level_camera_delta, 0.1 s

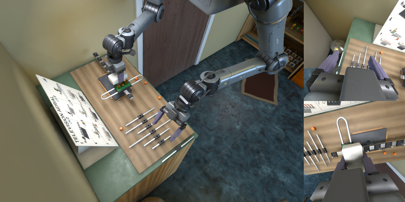R -146 781 647, -1 100 0, -60 -1 80, 50. L 80 760 339, -47 76 -44, -68 0 73, 94. Base. Camera 967, 3 84 54, 100 -4 0

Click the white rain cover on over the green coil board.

R518515490499500499490 L500500500 B500500500
